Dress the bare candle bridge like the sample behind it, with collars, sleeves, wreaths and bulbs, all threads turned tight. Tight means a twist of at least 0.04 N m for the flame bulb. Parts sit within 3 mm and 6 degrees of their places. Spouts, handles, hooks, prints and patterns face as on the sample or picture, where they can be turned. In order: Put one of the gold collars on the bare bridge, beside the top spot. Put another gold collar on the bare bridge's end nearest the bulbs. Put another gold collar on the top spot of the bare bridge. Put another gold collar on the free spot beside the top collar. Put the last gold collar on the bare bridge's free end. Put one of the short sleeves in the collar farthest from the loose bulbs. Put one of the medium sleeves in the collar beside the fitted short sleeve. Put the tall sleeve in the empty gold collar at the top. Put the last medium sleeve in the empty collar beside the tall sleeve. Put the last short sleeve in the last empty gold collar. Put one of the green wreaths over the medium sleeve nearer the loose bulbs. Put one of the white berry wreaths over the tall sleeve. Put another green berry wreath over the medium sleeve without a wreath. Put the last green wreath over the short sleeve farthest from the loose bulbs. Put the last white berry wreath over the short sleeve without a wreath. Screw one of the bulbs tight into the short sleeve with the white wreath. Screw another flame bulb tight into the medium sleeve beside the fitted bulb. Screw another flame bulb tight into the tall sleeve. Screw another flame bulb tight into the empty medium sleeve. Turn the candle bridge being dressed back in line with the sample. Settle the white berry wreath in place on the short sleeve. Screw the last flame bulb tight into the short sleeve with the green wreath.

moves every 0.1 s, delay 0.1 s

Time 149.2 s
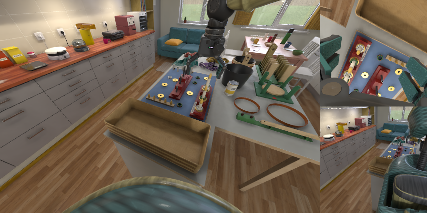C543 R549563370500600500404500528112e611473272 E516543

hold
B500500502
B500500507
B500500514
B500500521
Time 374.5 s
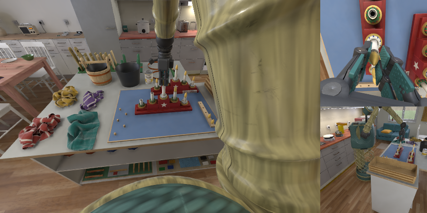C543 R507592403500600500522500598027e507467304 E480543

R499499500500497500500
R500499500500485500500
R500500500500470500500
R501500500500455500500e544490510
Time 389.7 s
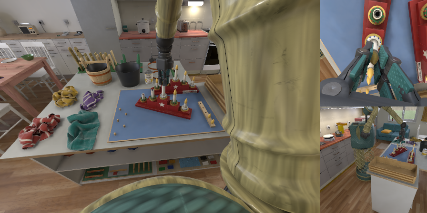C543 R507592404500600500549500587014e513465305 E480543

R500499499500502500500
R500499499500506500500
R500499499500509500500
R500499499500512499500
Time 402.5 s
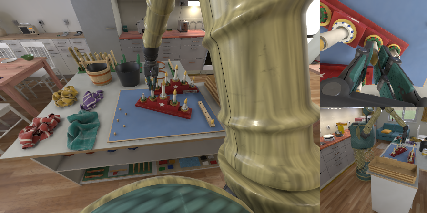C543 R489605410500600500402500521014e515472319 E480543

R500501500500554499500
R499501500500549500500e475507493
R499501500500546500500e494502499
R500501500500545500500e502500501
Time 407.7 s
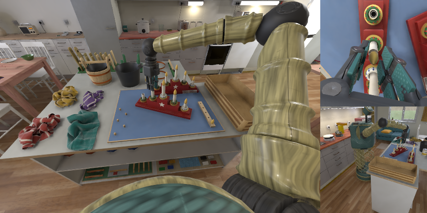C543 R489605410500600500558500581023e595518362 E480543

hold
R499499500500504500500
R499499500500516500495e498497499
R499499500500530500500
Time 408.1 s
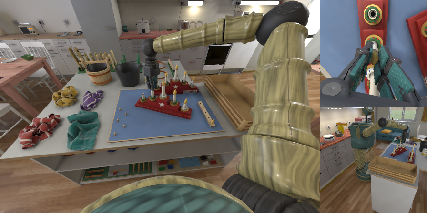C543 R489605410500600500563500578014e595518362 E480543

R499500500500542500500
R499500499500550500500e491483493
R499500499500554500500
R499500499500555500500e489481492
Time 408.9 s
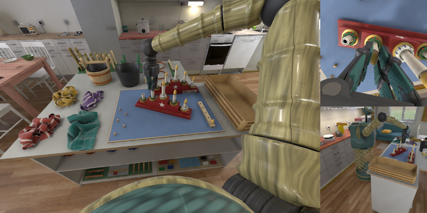C543 R489605410500600500584500446014e586504355 E480543

R499500500500557500500
R499500499500557500500e477475486
R499500500500557500500
R499500500500557500500
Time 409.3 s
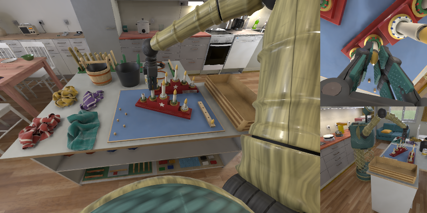C543 R489605410500600500514500401014e578494350 E480543

R499500500500557500500e469477482
R499500500500557500500
R499500500500558500500
R499500500500557500500e461479481
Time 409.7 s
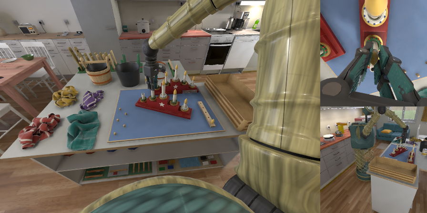C543 R489605410500600500435500424014e565483342 E480543

R499500500500558500500
R499500500500557500500e459484481
R499500500500557500500
R499500500500557500500
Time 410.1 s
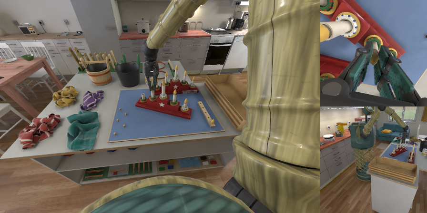C543 R489605410500600500400500499014e548475334 E480543

R499500500500557500500e455493480
R499500500500557499500
R499500500500557500500
R500500500500557500500e455500482
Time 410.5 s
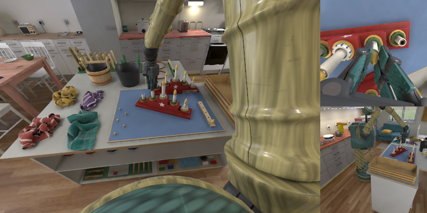C543 R489605410500600500434500575014e528472325 E480543

R500500500500557499500
R500500500500557499500
R500500500501553499500e457508484
R500500500500547499500
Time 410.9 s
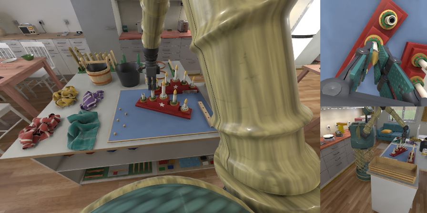C543 R489605410500600500513500599014e508473317 E480543

R500500500500543500500e485504494
R500500500500539499500e499500499
R500499500500531500500
R500499500500517500500
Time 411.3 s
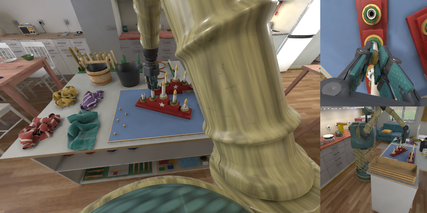C543 R489605410500600500568500574014e500475314 E480543

hold
hold
R500499500500500500513
hold
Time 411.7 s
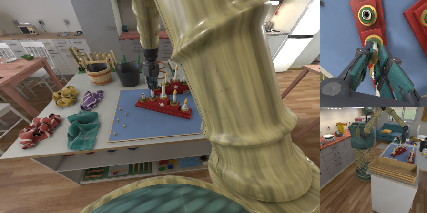C543 R489605410500600500574500567014e498476314 E480543

hold
hold
R500500499500499500500
R500500499500489500500
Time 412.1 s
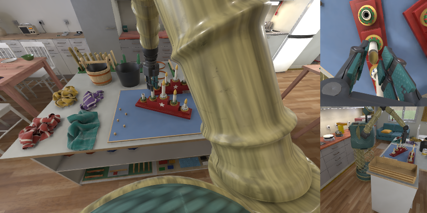C543 R489605410500600500574500567027e498476314 E480543

R500500500500476500500
R500500500500462500500e534492512
R500500500500450500500
R500500500500445500500
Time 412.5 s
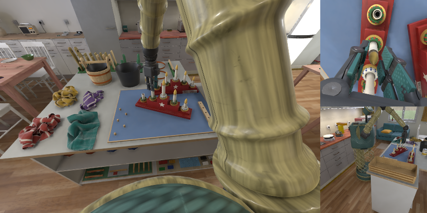C543 R489605410500600500540500592027e506474316 E480543

R500500500500444500500
R499500499500443500500e549499520
R500500499499443500500
R501500500499443500500
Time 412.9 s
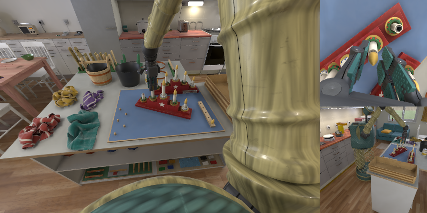C543 R489605410500600500458500591027e525472324 E480543

R500500500500443500500
R499500500500444500500e546510521
R499499500500444500500
R500500500500444501500
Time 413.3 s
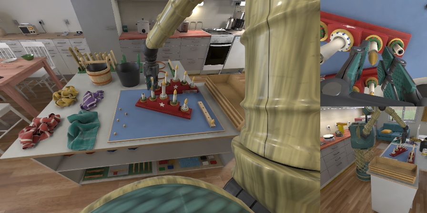C543 R489605410501600500404501528027e545475332 E480543

R500500499499444500500
R500500499500443500500e540521521
R500500500500443500500
R500501500500444500500e536524520
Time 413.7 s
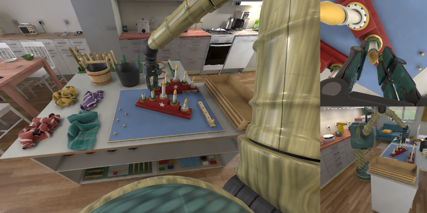C543 R489605410500600500416500446027e562482341 E480543

R499499500500444500500
R499500500500443500500
R500500500500443500500e528526517
R500500499500443500500
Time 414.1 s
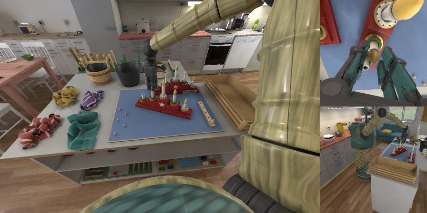C543 R489605410500600500484500401027e576492349 E480543

R500500499500443500500
R499500499500443500500e520526513
R499500500500443500500
R500500501500444500500
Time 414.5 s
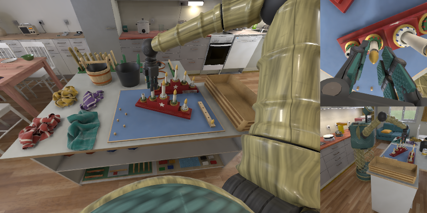C543 R489605410500600500564500423027e586502355 E480543

R500500500500446500500e514521510
R499500499500451500500
R499500499500459500500
R500500499500473500500e506511505
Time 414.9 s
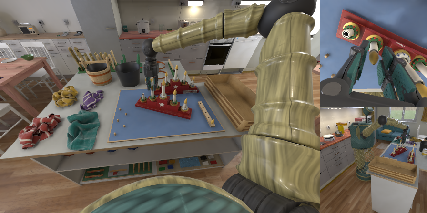C543 R489606410500600500599500487027e592512359 E480543

R500500499500488500500
hold
hold
R499499500500500500484
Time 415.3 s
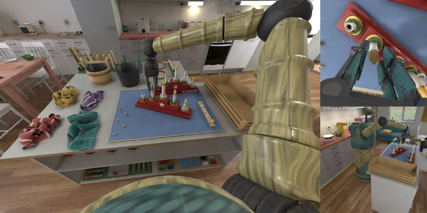C543 R489606410500600500600500505027e593515360 E480543

hold
hold
hold
R499500500500504500500
